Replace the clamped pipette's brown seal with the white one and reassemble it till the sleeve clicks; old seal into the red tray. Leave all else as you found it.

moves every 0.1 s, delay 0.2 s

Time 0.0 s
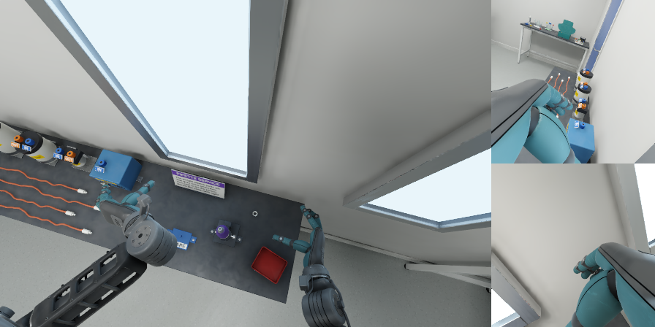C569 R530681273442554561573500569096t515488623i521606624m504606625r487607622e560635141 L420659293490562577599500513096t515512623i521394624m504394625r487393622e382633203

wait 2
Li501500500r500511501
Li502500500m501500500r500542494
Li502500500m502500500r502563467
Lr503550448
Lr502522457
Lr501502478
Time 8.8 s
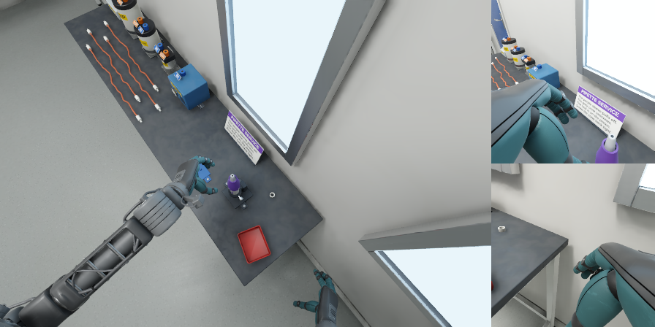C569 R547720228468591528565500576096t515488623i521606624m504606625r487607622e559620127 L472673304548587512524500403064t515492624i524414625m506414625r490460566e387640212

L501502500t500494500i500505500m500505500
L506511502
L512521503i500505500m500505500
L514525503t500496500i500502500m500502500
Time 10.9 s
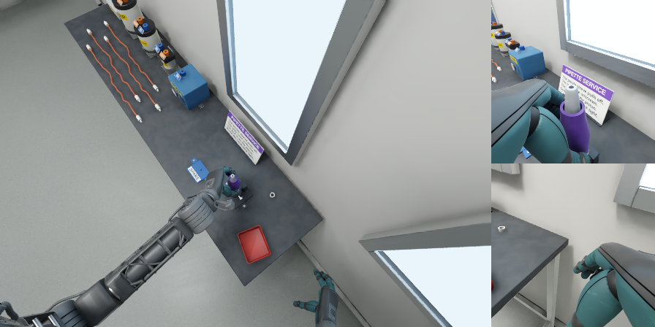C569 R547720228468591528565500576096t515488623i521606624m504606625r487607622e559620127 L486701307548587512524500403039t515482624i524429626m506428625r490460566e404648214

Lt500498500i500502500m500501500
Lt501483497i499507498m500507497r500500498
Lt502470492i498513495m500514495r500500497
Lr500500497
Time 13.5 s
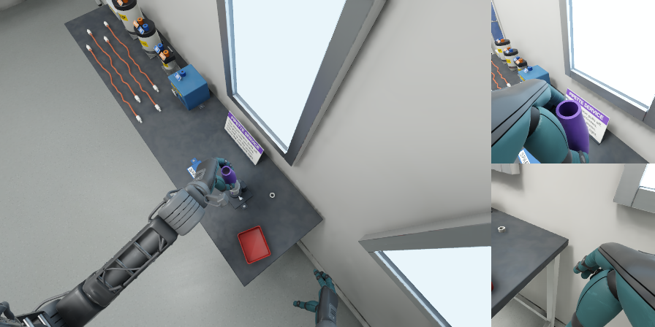C569 R547721228468591528565500576096t515488623i521606624m504606625r487607622e559620127 L484671303548587512524500403033t515480624i524434625m506431625r490457556e399646213

L488534476500503500500t501484497i499508498e481483478
L492542484500503500500e489488485
L494548488500503500500e495494491
L496551491500503500500m500508497e501498494
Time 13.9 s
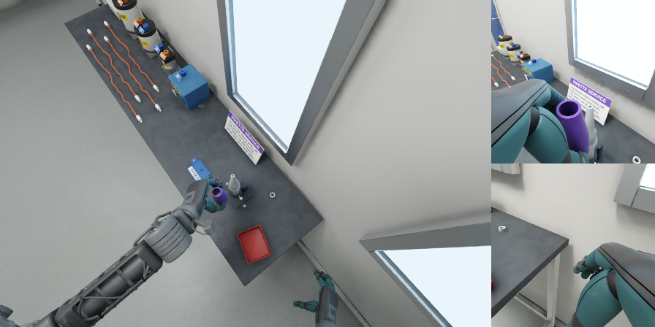C569 R547721228468591527565500576096t515488623i521606624m504606625r487607622e559620127 L478679290549587511521500402034t515480624i524433626m506431626r490457556e389638202

L497551493500502500500e506502496
L498551496500501500500
L499551498500501500500
L500551500
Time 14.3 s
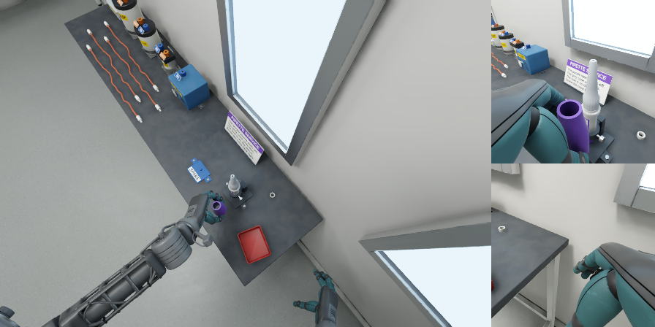C569 R547721228468591528565500576096t515488623i521606624m504606625r487607622e559620127 L475700285549587509517500401034t515481624i524434626m506431625r490457556e389637199

L501550501
L501543500
L501535500e519509503
L499526500
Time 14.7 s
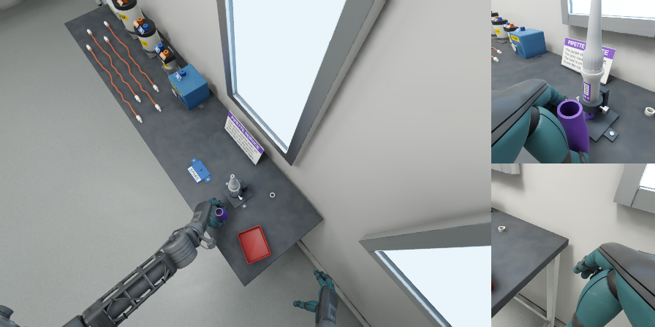C569 R547721228468591528565500576096t515488623i521606624m504606625r487607622e559620127 L475722285549587508516500401034t515481624i524434626m507431625r490457556e399642198

L499518501t501488498i499506498m500506498
L500509500t500496500i500502500m500502500
L500503499t500501500i500499500m500499500
Lt500503500i500497500m500497500
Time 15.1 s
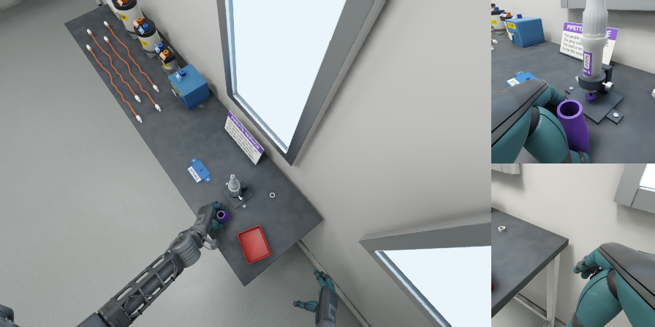C569 R547721228468591528565500576096t515488623i521606624m504606625r487607622e559620127 L475735285550586508516500401034t515481624i524434625m507431625r490457556e406645199

Lt500504500i500495500m500495500
Lt500510500i499485500m500488500r500502504
Lt500505500i499488500m500489500r500503506
Lt500501500m500491500r500502507
